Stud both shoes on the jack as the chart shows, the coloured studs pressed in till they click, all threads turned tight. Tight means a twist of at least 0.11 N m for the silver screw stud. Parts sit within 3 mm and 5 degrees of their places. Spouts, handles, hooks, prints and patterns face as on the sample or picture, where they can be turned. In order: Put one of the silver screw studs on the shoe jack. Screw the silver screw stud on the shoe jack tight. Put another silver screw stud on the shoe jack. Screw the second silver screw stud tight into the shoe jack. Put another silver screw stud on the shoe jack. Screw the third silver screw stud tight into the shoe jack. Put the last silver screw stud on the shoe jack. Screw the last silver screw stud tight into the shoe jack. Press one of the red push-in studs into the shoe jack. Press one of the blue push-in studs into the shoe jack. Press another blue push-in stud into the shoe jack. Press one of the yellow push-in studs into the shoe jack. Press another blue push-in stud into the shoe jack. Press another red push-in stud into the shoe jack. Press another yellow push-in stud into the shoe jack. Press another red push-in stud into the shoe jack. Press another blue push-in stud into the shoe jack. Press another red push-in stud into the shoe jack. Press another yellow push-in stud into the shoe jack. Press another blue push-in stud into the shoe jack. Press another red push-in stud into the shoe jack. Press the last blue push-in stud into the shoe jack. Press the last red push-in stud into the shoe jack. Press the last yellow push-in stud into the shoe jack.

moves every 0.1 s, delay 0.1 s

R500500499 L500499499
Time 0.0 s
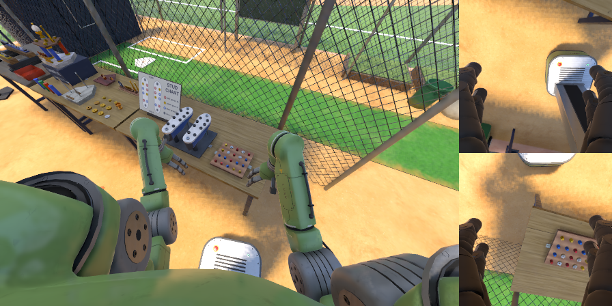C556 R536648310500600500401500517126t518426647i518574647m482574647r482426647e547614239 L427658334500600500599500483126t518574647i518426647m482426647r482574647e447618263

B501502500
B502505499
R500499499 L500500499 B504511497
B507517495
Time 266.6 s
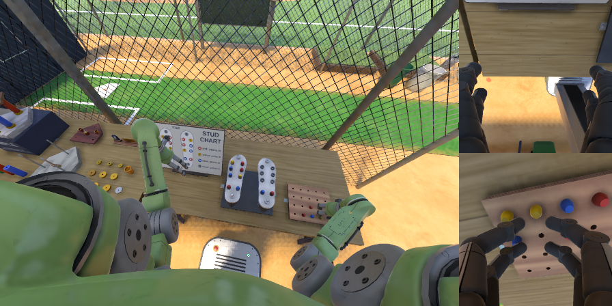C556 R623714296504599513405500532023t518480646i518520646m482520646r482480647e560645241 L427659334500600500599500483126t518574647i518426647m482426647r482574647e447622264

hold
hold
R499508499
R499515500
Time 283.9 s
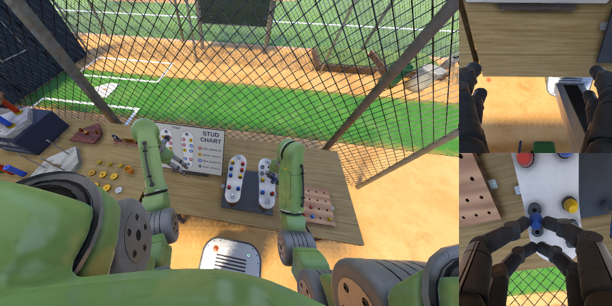C556 R555676333505599513405500532012t519487647i518515647m482507646r482495647e549641253 L427659334500600500599500483126t518574647i518426647m482426647r482574647e447622264

hold
hold
hold
hold
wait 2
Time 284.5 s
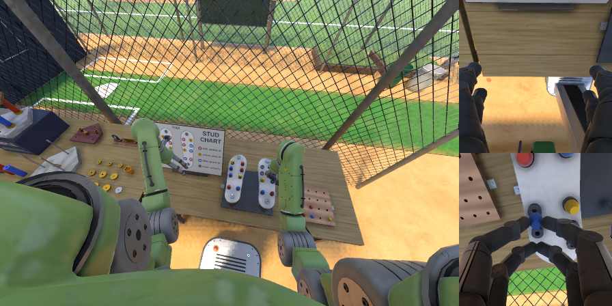C556 R555676333504599513405500532012t519487647i518515647m482507646r482495647e549641253 L427659334500600500599500483126t518574647i518426647m482426647r482574647e447622264

R501500498
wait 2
R500499499
R500501499
R500504499
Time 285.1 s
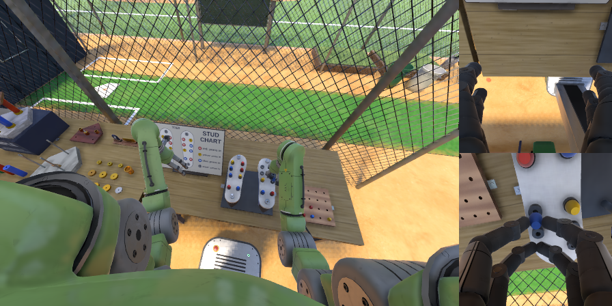C556 R555676333504599513405500532012t519487647i518515647m482507646r482495647e549641253 L427659334500600500599500483126t518574647i518426647m482426647r482574647e447622264

R501506499
R501507499
R501506499
R500506499
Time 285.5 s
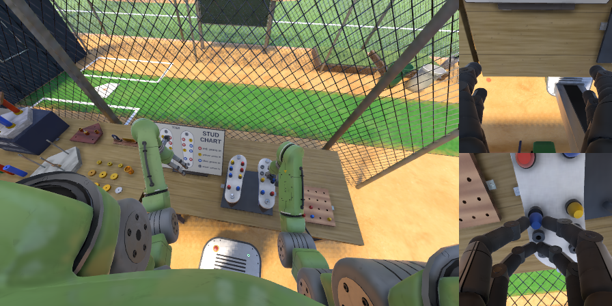C556 R555679333504599513405500532012t519487647i518515647m482507646r482495647e549642252 L427659334500600500599500483126t518574647i518426647m482426647r482574647e447622264

R500505498
hold
hold
R500503499t500509496i500485494m500488495r500512494
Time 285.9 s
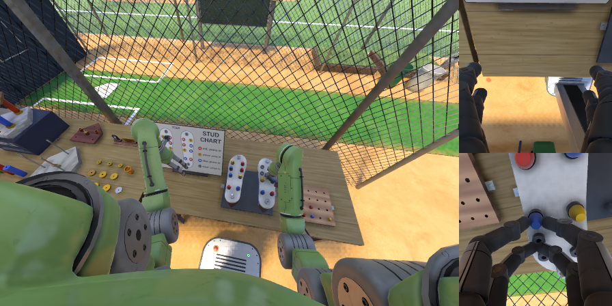C556 R555681333504599513405500532012t519487647i518515647m482507646r482495647e549643251 L427659334500600500599500483126t518574647i518426647m482426647r482574647e447622264

R500507499t499524487i500465480m500468480r500532479
R500509499t499539472i500448457m500452456r500547454
R500511499t500545462i500443442m500448440r500552438
R501514499t500544463
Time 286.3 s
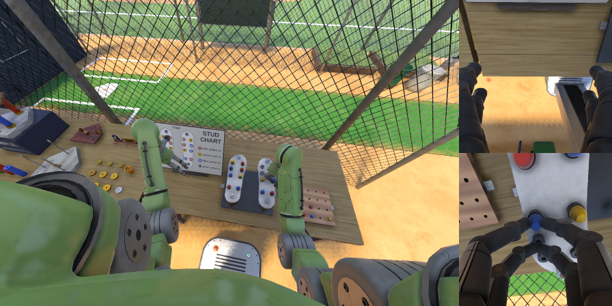C556 R555682334504599514405500532009t518488646i518514645m482505645r482497645e549643252 L427659334500600500599500483126t518574647i518426647m482426647r482574647e447622265

R500516498i500443444m500449442
R500518498t500544466i500444446r500551440
R501519498i500444447m500449443
R501520498
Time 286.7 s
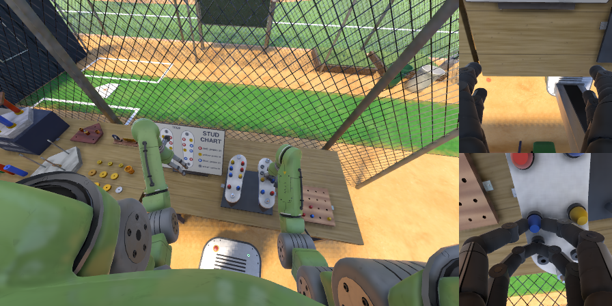C556 R555683335504599514405499532009t518487643i518512643m482505645r482497645e550643253 L427659334500600500599500483126t518574647i518426647m482426647r482574647e448622265

R501519498t501545467i500445449
R501515498
R502510498
R502506497
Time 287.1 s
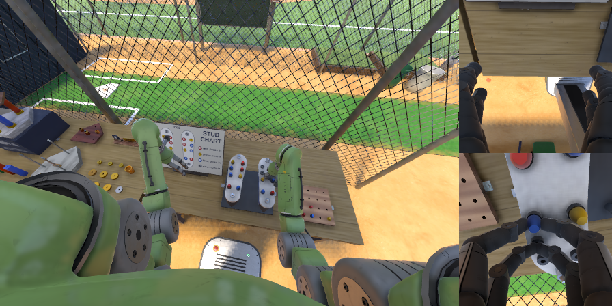C556 R555683335504599513405499532009t519486643i518512643m482505645r482497645e550643253 L427659334500600500599500483126t518574647i518426647m482426647r482574647e447622265

R501502497
R501498498
R501495498
R501494497
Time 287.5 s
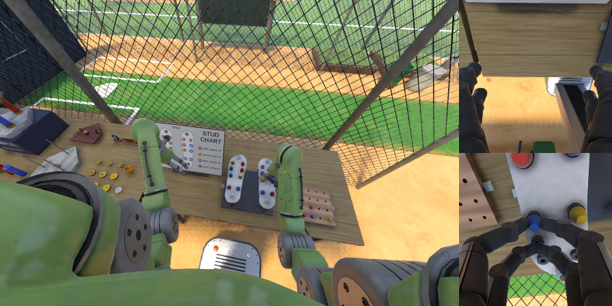C556 R555682333504599512405500532009t519486644i518512643m482505645r482497645e549643251 L427659334500600500599500483126t518574647i518426647m482426647r482574647e447622264

hold
hold
Rt499544467i500445446
Rt499535478i500452463m500456461r500545459
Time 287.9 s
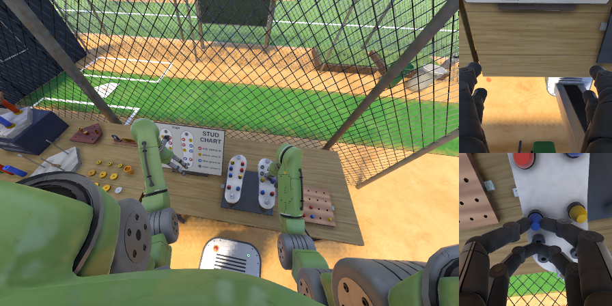C556 R555682333504599513405500532008t518489643i518513644m482505645r482497645e549643251 L427659333500600500599500483126t518574647i518426647m482426647r482574647e447622263

R500499499t500513494i500480491m500481490r500519489
Rt501499500i500499500m500500501r500500501
R500499499t501498500i500500499m500501500r500499500
R500498499t500498499i500501499m500501499r500499499
R501496499t500498499i500501499m500501499r500499499
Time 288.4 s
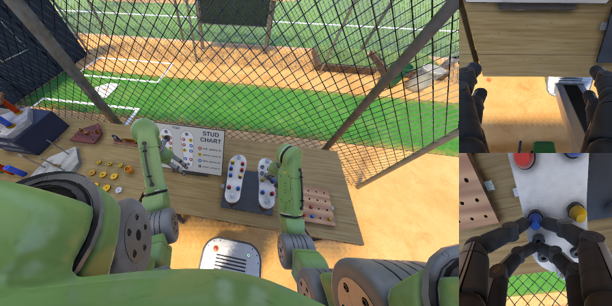C556 R555681333504599513405500532013t519486644i518515645m482508646r482494647e549643251 L427659334500600500599500483126t518574647i518426647m482426647r482574647e447622264

R501492499t500497499i500503499m500502499r500498499
R500484498t500498500i500503500
R502477497t500497502i500503501m500509501r500492501
R514474494i500502502m500510502r500488501
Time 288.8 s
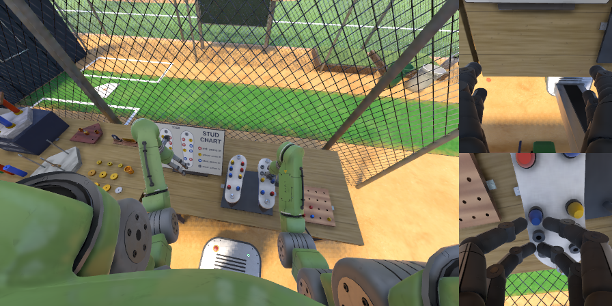C556 R555678333504599513405500532017t519483643i518517644m482509645r482493645e549642252 L427659334500600500599500483126t518574647i518426647m482426647r482574647e447622264

R529476489t500498502m500509501r500489501
R541489484i500501501
R548504481t499499501
R549517480i500501500
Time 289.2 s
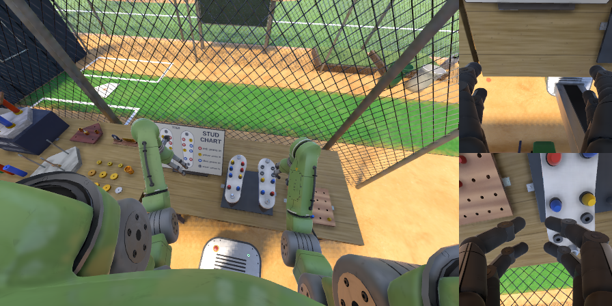C556 R566669329504599514405500532022t519481646i518519646m482519646r482481646e552640251 L427659334500600500599500483126t518574647i518426647m482426647r482574647e447622264

R547525481
R543530483500501499500
R541532483
R540534483
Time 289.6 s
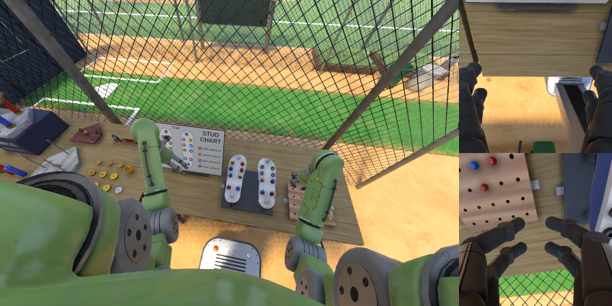C556 R588681321504599513405499533024t518480646i518520646m482520646r482480647e555643245 L427659334500600500599500483126t518574647i518426647m482426647r482574647e447622264

R540536484
R540536484
R538537485
R532539487
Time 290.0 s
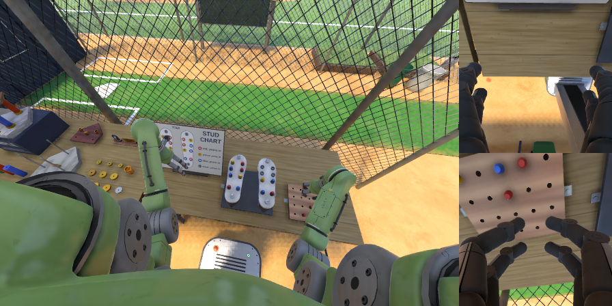C556 R603694315504599513405499533024t518480646i518520646m482520646r482480647e557644244 L427659334500600500599500483126t518574647i518426647m482426647r482574647e447622264

R524539491
R514533494
R505525497
R500514499
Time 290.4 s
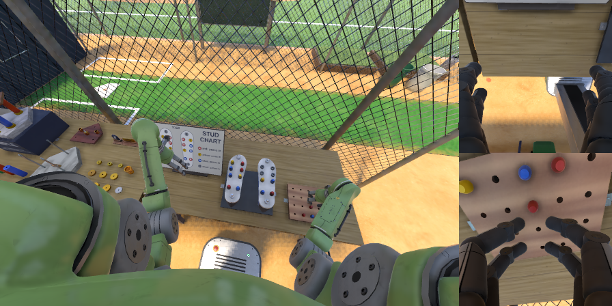C556 R614710311504599513405499533024t518480646i518520646m482520646r482480647e560645245 L427659334500600500599500483126t518574647i518426647m482426647r482574647e447622264

hold
hold
hold
hold
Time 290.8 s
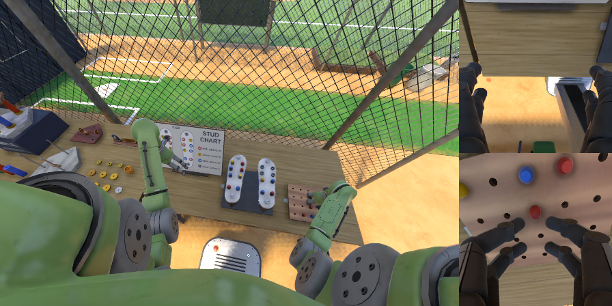C556 R614714310505599513406500533024t518480646i518520646m482520646r482480647e560645245 L427659334500600500599500483126t518574647i518426647m482426647r482574647e447622264

hold
R500507500
R500514500
R500516499
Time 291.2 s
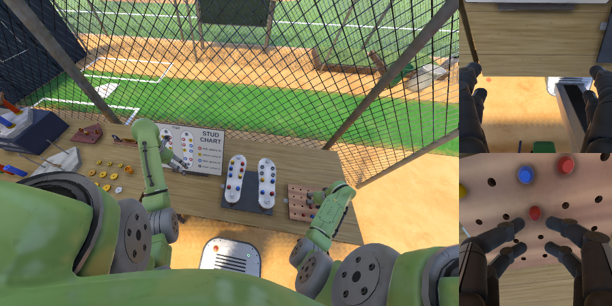C556 R614716311505599513406500533024t518480646i518520646m482520646r482480647e560645245 L427659334500600500599500483126t518574647i518426647m482426647r482574647e447622264

R500512499
R500506499
R500502499
hold
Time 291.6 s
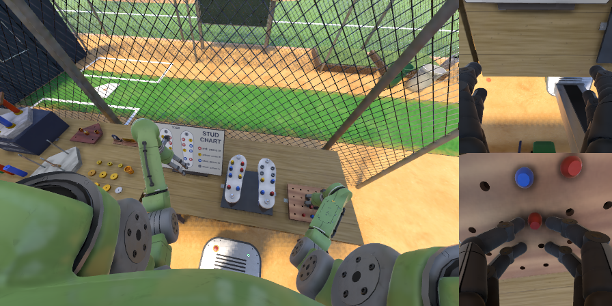C556 R614720311505599513406500533024t518480646i518520646m482520646r482480647e560646246 L427659334500600500599500483126t518574647i518426647m482426647r482574647e447622264

Rt500502500i500498500m500498500r500503500
Rt500504500i500496500m500496500r500505500
Rt500504500i500496500
Rt500504500i500496500m500496500r500505500
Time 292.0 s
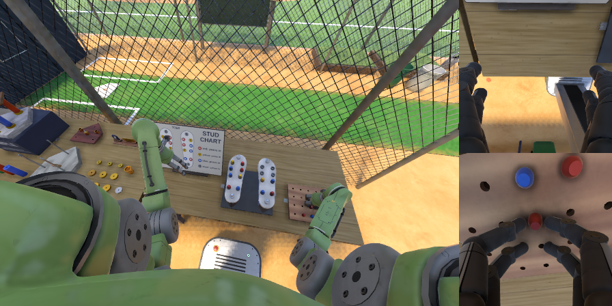C556 R614720311505599513406500533019t518483646i518518646m482517646r482483647e560646246 L427659334500600500599500483126t518574647i518426647m482426647r482574647e447622264

Rt500504500i500496500m500496500r500505500
Rt500504500i500496500m500496500r500505500
Rt500499500i500501500m500496500r500505500
Rm500496501r500505500
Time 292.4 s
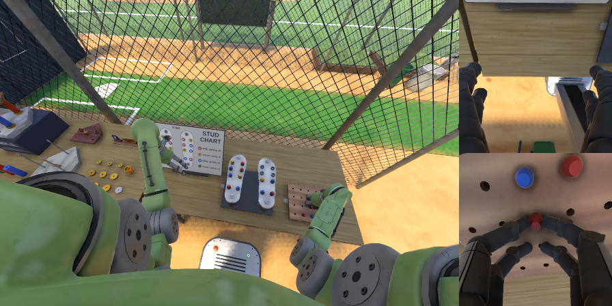C556 R614720311505599513406500533014t518485647i518516647m482512646r482489647e560646246 L427659334500600500599500483126t518574647i518426647m482426647r482574647e447622264

Rm500496501r500505500
Rm500495500r500505500
Rm500494500
Rt500503499i500496499m500496498r500503498
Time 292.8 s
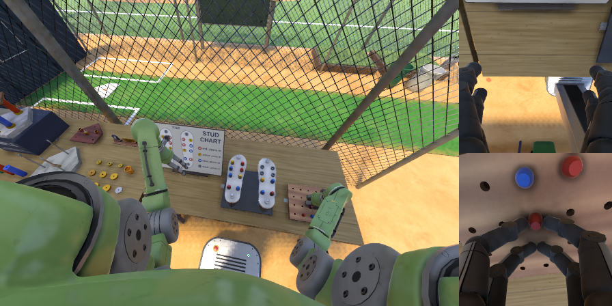C556 R614720311505599513406500533016t518484647i518517647m482508647r482494647e560646246 L427659334500600500599500483126t518574647i518426647m482426647r482574647e447622264

Rt500505499i500493498m500494497r500506497
Rt500505500i500495500m500497499r500502499
Rt500501499i500497499m500495498r500504498
Rt500503498i500495498m500493497r500507497
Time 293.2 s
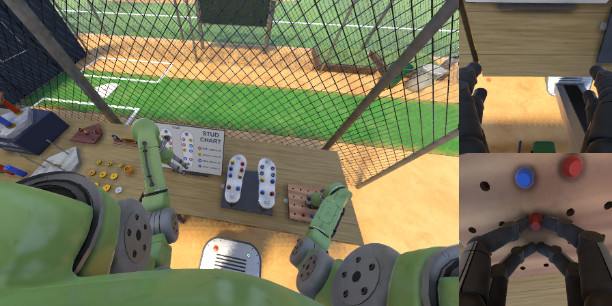C556 R614720311505599513406500533013t518486647i518516647m482507647r482494647e560646246 L427659334500600500599500483126t518574647i518426647m482426647r482574647e447622264

Rt500504498i500493497m500491497r500508497
R500498499i500494498
R500491499
R499482500
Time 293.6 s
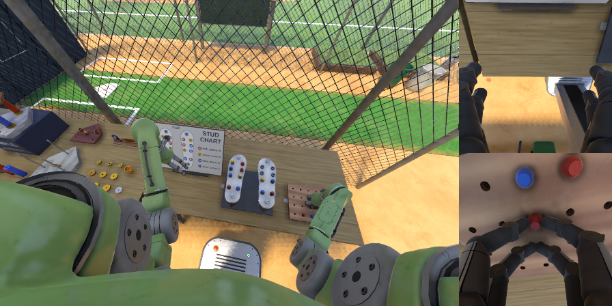C556 R614720311505599513406500533013t518486646i518515646m482506647r482494647e560646246 L427659334500600500599500483126t518574647i518426647m482426647r482574647e447622264

R497471501
R493462502
R485457506
R475456511
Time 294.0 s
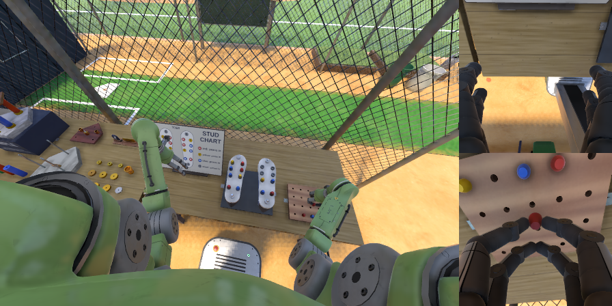C556 R611704312505599514406500533013t518486646i518515646m482506647r482494647e558645244 L427659334500600500599500483126t518574647i518426647m482426647r482574647e447622264

R468459515
R464463517
R461464518
R461465519
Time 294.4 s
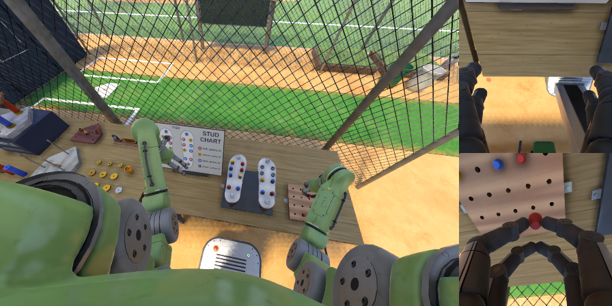C556 R596687319505599514406501533013t518486646i518515646m482506647r482494647e556644245 L427659334500600500599500483126t518574647i518426647m482426647r482574647e447622264

R460467519
R459469519
R457472520
R455476521
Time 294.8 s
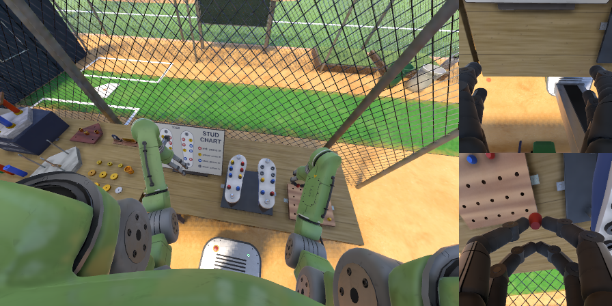C556 R579674328505599513406501533013t518486646i518515646m482506647r482494647e554641251 L427659334500600500599500483126t518574647i518426647m482426647r482574647e447622264

R454481522
R453486523
R452493523
R452498522
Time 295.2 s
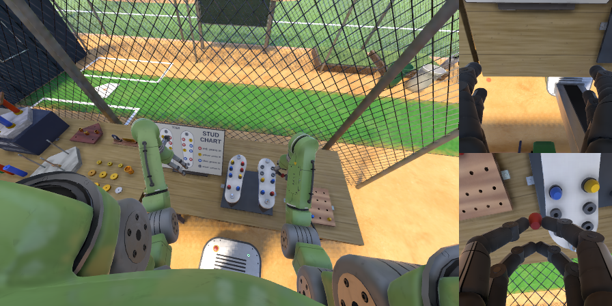C556 R559669337505599513406501533013t518486646i518515646m482506647r482494647e550638259 L427659334500600500599500483126t518574647i518426647m482426647r482574647e447622264

R456504520
R463511517
R477516510
R491519503
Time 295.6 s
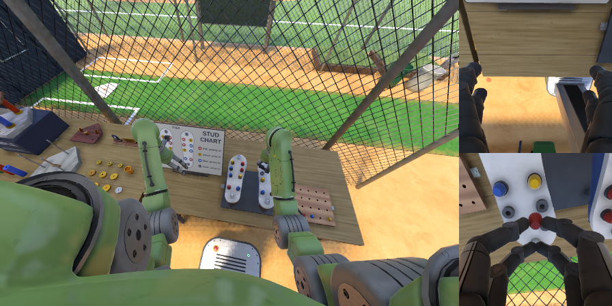C556 R544672344505599513406501533013t518486646i518515646m482506647r482494647e547637264 L427659334500600500599500483126t518574647i518426647m482426647r482574647e447622263

R498513500
R501504499
hold
hold
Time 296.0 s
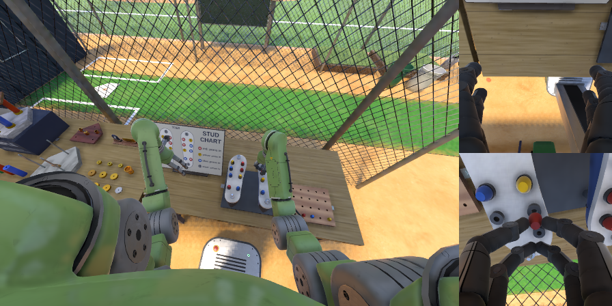C556 R542676345505599513406500533013t518486646i518515646m482506647r482494647e546639264 L427659334500600500599500483126t518574647i518426647m482426647r482574647e447622263

R501503499
R502507498
R502508498
R501507499
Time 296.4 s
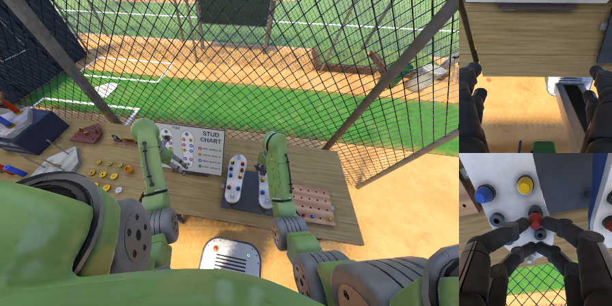C556 R543679345505599513406500533013t518486646i518515646m482506647r482494647e546639263 L427659334500600500599500483126t518574647i518426647m482426647r482574647e447622263

R501506499
R500505499
hold
hold
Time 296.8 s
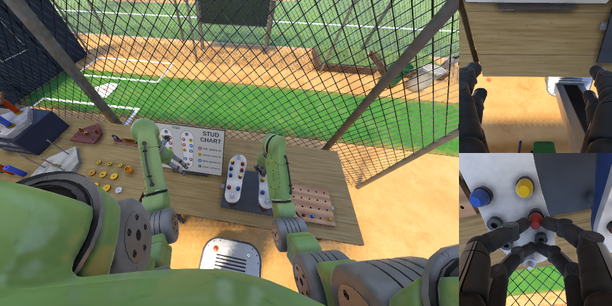C556 R543681345505599513406500533012t518486646i518515646m482506647r482494647e546640263 L427659334500600500599500483126t518574647i518426647m482426647r482574647e447622264

hold
R501503499t500515493i500478490m500476487r500524487
R501507499t500531482i500458471m500457466r500543466
R501509498t500542467i500445447m500447440r500553440
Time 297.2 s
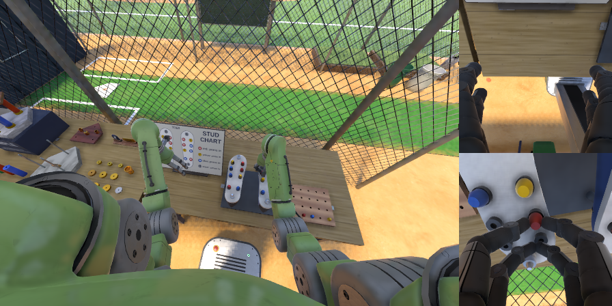C556 R543681345505599513406500533010t518487645i518514646m482505647r482495646e546640263 L427659334500600500599500483126t518574647i518426647m482426647r482574647e447622264

R500511498t500542466i500445445m500446437r500553437
R500514498t501542466i500445446r500553437
R501517498i500445447r500553438
R501520498t501541468
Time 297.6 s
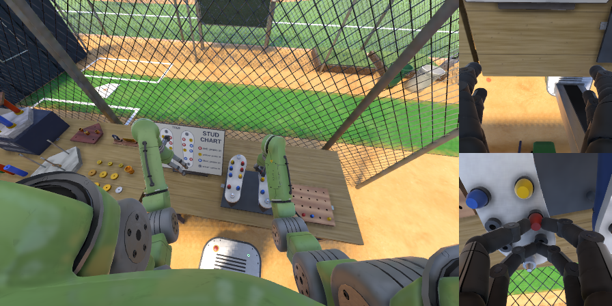C556 R543682347505599514406500533008t518489643i518513644m482505646r482497645e546640264 L427659334500600500599500483126t518574647i518426647m482426647r482574647e447622265

R501522498i500445448
R501522497
R501520497i500446451
R502516497
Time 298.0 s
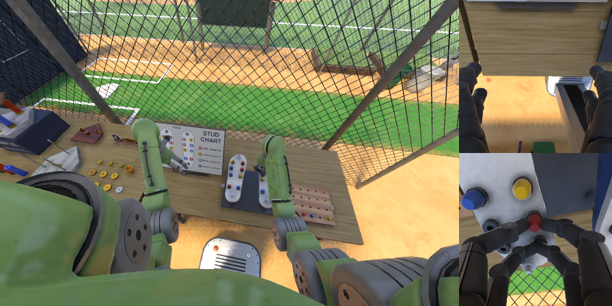C556 R543683347504599514405499533009t519486643i518512641m482505646r482496645e547640265 L427659335500600500599500483126t518574647i518426647m482426647r482574647e448622266

R502510497i500447454
R502506497
R502502497
R502498497
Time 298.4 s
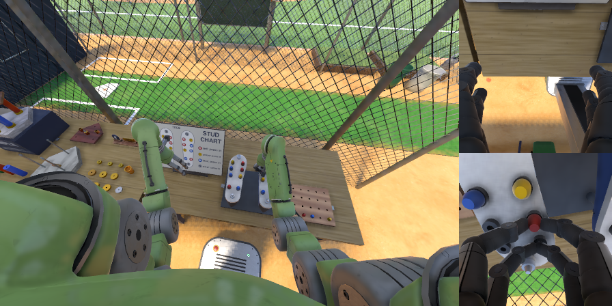C556 R543683346504599513405500533009t519486643i518512642m482505646r482496645e546640263 L427659334500600500599500483126t518574647i518426647m482426647r482574647e447622264

R502495497i500447452
R502495497
Ri500446448
Rt499540471i500445447
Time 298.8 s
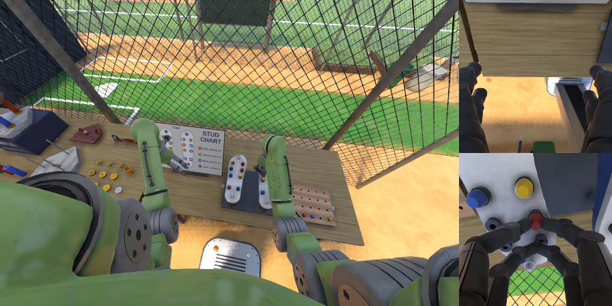C556 R543682345505599513406500533008t519489642i518513644m482505646r482496645e546640262 L427659333500600500599500483126t518574647i518426647m482426647r482574647e447621263

hold
Rt500531480i500452463m500453457r500546457
Rt501512494i500480491m500480489r500520489
R500499498t501499499i500499500m500500501r500500501
Ri500501500m500501500r500499500
